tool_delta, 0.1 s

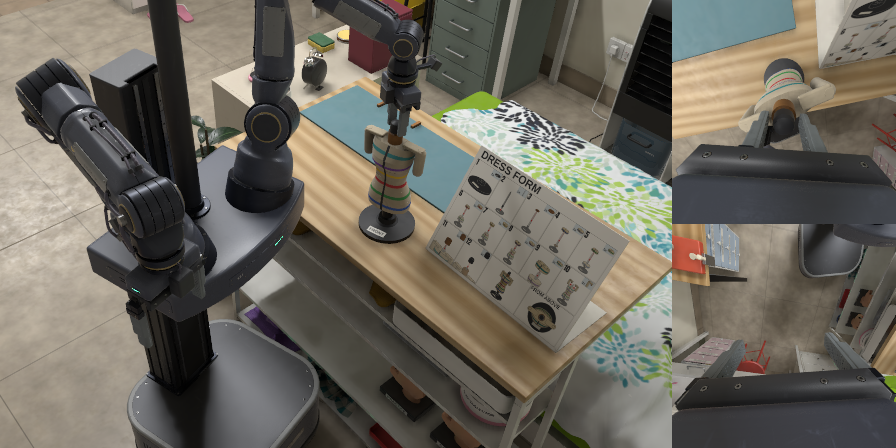R -232 887 744, 0 100 0, 55 0 83, 110. L 171 1001 1429, 0 100 0, 40 0 -92, 41. Base. Camera 1320, 2 68 73, 100 -3 0

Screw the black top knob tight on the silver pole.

R500500500500500500500 L500499499500500443500 B500500500
